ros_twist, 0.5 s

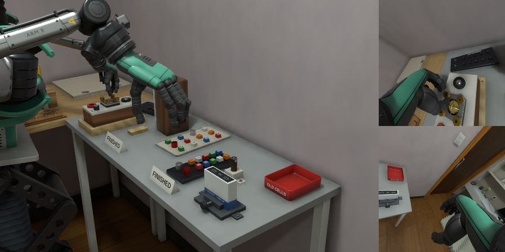R 262 -479 343, 1 -1 -100, 77 -63 1, 60, tips 15 9 124, 21 84 125, 4 84 125, -12 85 122, -27 87 109. L 439 386 130, 1 -1 -100, -66 -75 0, 24, tips 16 -27 124, 23 -67 125, 6 -66 126, -10 -40 66, -21 -39 60. Base. Camera -43 -1186 645, 43 82 -39, 88 -47 -3

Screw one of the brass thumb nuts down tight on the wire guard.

right_twist: {linear: {x: 0.000, y: 0.000, z: 0.000}, angular: {x: 0.00, y: 0.00, z: 0.00}}
right_gripper: {position: 0.060}
right_thumb: {thumb_x: 0.000, thumb_y: 0.000, thumb_z: 0.000}
right_index: {index_x: 0.000, index_y: 0.000, index_z: 0.000}
right_middle: {middle_x: 0.000, middle_y: 0.000, middle_z: 0.000}
right_ring: {ring_x: 0.000, ring_y: 0.000, ring_z: 0.000}
right_little: {little_x: 0.000, little_y: 0.000, little_z: 0.000}
left_twist: {linear: {x: 0.001, y: 0.002, z: 0.000}, angular: {x: 0.00, y: 0.00, z: 0.82}}
left_gripper: {position: 0.024}
left_thumb: {thumb_x: 0.000, thumb_y: 0.000, thumb_z: 0.000}
left_index: {index_x: 0.000, index_y: 0.000, index_z: 0.000}
left_middle: {middle_x: 0.000, middle_y: 0.000, middle_z: 0.000}
left_ring: {ring_x: 0.000, ring_y: 0.000, ring_z: 0.000}
left_little: {little_x: 0.000, little_y: 0.000, little_z: 0.000}
cmd_vel: {linear: {x: 0.000, y: 0.000}, angular: {z: 0.000}}
